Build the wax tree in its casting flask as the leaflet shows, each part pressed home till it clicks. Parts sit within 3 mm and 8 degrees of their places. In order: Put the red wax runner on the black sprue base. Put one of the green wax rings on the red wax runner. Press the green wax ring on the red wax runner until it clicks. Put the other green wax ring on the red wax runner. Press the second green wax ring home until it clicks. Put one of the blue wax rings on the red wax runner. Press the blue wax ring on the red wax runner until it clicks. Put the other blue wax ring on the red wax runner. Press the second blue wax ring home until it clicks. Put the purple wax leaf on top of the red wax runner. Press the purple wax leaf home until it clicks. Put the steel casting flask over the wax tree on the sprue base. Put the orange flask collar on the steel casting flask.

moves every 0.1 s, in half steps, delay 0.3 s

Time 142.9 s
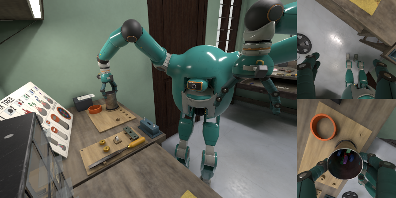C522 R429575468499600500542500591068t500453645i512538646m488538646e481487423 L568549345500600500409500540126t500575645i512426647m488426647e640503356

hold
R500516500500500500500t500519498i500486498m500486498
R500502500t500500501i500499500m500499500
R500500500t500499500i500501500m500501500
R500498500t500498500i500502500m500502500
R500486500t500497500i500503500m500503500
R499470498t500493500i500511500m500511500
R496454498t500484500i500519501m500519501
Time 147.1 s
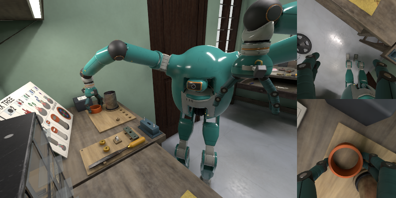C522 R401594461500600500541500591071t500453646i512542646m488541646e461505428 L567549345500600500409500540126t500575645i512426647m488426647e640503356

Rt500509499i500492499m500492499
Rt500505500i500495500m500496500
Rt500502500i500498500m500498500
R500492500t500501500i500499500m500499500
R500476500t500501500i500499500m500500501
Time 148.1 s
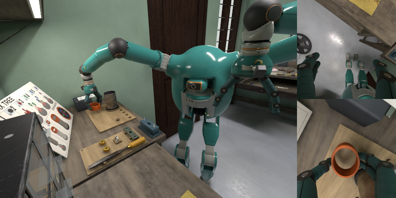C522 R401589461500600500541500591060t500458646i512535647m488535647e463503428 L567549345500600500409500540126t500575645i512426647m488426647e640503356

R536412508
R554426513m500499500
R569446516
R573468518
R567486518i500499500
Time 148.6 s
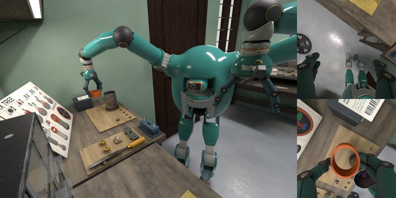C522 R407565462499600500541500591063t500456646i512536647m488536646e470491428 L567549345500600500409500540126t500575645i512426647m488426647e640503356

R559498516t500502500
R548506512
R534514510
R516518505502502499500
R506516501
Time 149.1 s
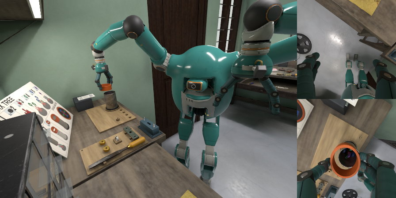C522 R424559467499600500541500591064t500456646i512537647m488537647e483483424 L567549345500600500409500540126t500575645i512426647m488426647e640503356

Re498498504
Rt500505500i500496500m500497500
Rt500508499i500494499m500495499
Rt500512499i500490499m500491499
Rt500517498i500487498m500488498
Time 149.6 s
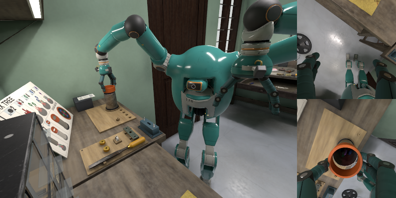C522 R429562468500600500542500591067t500455646i512538647m488538647e485482423 L567549345500600500409500540126t500575645i512426647m488426647e640503356

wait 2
R498510501
R497518500
R497522500
R500520500
R501512502
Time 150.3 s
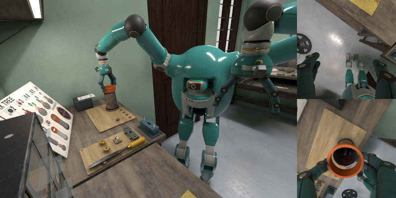C522 R429563468500600501542499591070t500453645i512540647m488540647e485482424 L567549345500600500409500540126t500575645i512426647m488426647e640503356

R500506500498498501500
hold
R500500500500500500500
hold
hold
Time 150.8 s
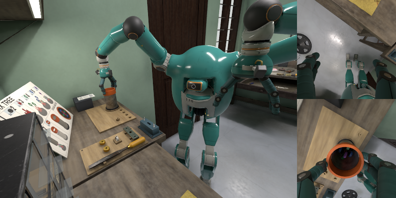C522 R429567468500600500542500591073t500451645i512542647m488541646e484484424 L567549345500600500409500540126t500575645i512426647m488426647e640503356

R500504500501500502500t500525498i500481497m500482498
R500508500502500503500t500534495i500474495m500475496
R500512500504500502500t500538493i500471494m500472495
R500516500504500502500
R500520500
R498524501i500470494
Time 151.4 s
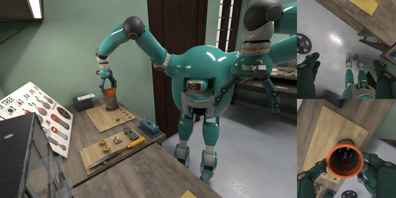C522 R429568468499600501542500591076t500450645i512543647m488542647e484484423 L567549345500600500409500540126t500575645i512426647m488426647e640503356

R498526501
R498526501
hold
hold
hold
R500514500t500520499i500485499m500485499
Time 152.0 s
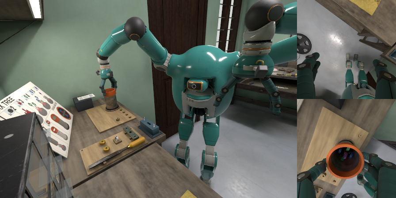C522 R429569468497600503541499591076t500450645i512543646m488542646e485485422 L568549345500600500409500540126t500575645i512426647m488426647e640503356

R500504500500500500500t500499500i500500501m500499500
R500502500t500499500i500501500m500501500
R500498500t500498500i500502500m500502500
R500486500t500497500i500503500m500503500
R500470500t500494500i500509500m500510500
R500454500t500485500i500517500m500518500
R504442502t500488500i500517499m500518500
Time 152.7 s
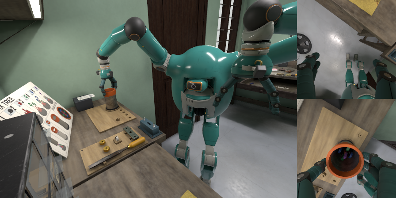C522 R429568468497600503541499591081t500447645i512545647m488544646e485485422 L567549345500600500409500540126t500575645i512426647m488426647e640503356

R511440509t500493500i500512499m500512500
R519444513
R526462518t500501501i500502500
R531480522e513496498
R526492518e506508491
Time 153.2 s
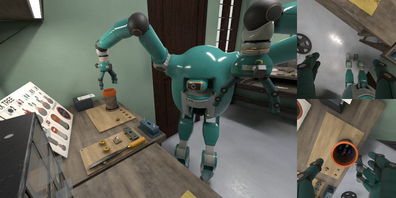C522 R430556468497600503541499591112t500434645i512562646m488563646e490480423 L567549345500600500409500540126t500575645i512426647m488426647e640503356

R518498511e500512490
R509502506e498508494
R502502503
hold
hold
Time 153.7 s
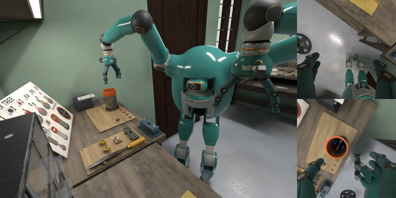C522 R437550473497600503541499591113t500434646i512564646m488564646e493479422 L567549345500600500409500540126t500575645i512426647m488426647e640503356

R500500500
hold
hold
hold
hold
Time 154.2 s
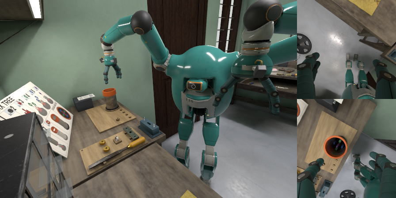C522 R437550473497600503541499591113t500434646i512564646m488564646e493479422 L567549345500600500409500540126t500575645i512426647m488426647e640503356

hold
hold
hold
hold
hold
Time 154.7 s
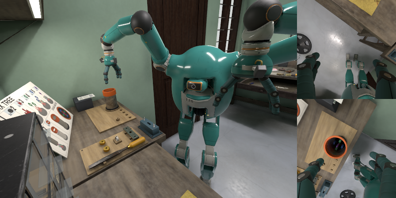C522 R437550473497600503541499591113t500434646i512564646m488564646e493479422 L567549345500600500409500540126t500575645i512426647m488426647e640503356

done
